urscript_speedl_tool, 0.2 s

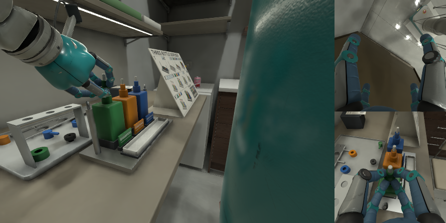R -147 57 307, 17 57 80, 63 56 -54, 14, tips 0 -17 123, 15 0 124, 0 10 122, -11 0 122. L -444 -57 -293, 0 100 0, 51 0 86, 126, tips 0 73 123, 73 0 123, 0 -73 123, -73 0 123. Base. Head -60 20. Camera 220, 0 35 94, 100 0 0

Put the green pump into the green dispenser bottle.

speedl(in_tool([0.000, 0.000, 0.000, 0.00, 0.00, 0.00]), a=5) # right
rq_move(219) # right
set_thumb([0.000, -0.019, 0.004]) # right
set_index([0.024, 0.003, 0.003]) # right
set_middle([-0.003, 0.016, 0.001]) # right
set_ring([-0.015, 0.003, 0.000]) # right
speedl(in_tool([0.000, 0.000, 0.000, 0.00, 0.00, 0.00]), a=5) # left
rq_move(0) # left
set_thumb([0.000, 0.000, 0.000]) # left
set_index([0.000, 0.000, 0.000]) # left
set_middle([0.000, 0.000, 0.000]) # left
set_ring([0.000, 0.000, 0.000]) # left
set_base([0.000, 0.000, 0.00])
set_head([0.00, 0.00])
